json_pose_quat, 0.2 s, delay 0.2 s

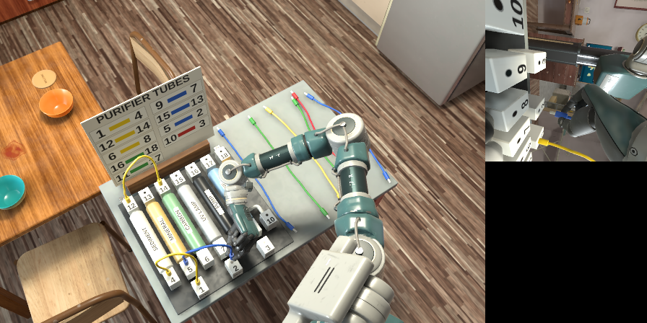R 352 -132 914, 6 85 -52, -99 13 10, 1, tips 16 35 124, 17 57 125, 7 45 63, -10 43 56, -22 42 51. Base. Camera 132 190 2092, 25 -43 -87, -87 -49 -1
{"arm": {"position": [0.352, -0.132, 0.914], "rotation": [0.338, -0.557, 0.672, 0.352], "gripper": 0.001, "thumb": [0.016, 0.035, 0.124], "index": [0.017, 0.057, 0.125], "middle": [0.007, 0.045, 0.063], "ring": [-0.010, 0.043, 0.056], "little": [-0.022, 0.042, 0.051]}, "base": [0.000, 0.000, 0.000]}

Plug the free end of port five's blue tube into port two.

{"arm": {"position": [0.353, -0.130, 0.901], "rotation": [0.339, -0.556, 0.674, 0.349], "gripper": 0.000, "thumb": [0.020, 0.060, 0.114], "index": [0.020, 0.033, 0.114], "middle": [0.006, 0.045, 0.063], "ring": [-0.010, 0.042, 0.056], "little": [-0.021, 0.041, 0.052]}}
